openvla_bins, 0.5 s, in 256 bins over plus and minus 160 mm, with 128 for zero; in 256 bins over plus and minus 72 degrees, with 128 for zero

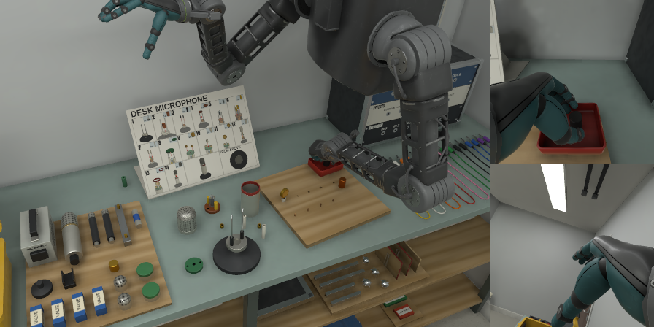R -258 -280 959, -58 80 -12, -57 -51 -64, 96, tips 15 -12 123, 21 106 124, 4 106 125, -13 107 122. L 293 -18 1575, 34 47 81, 70 45 -55, 36, tips 15 -21 124, 24 -73 126, 6 -72 125, -10 -40 64. Base. Camera 1009, 2 -78 -62

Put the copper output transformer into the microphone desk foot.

128 128 128 128 128 128 255 128 128 128 128 128 128 128 128 128 128 128 128 131 114 109 128 125 126 96 128 128 128 128 128 128 128 129 128 128 128 128 128 128 128
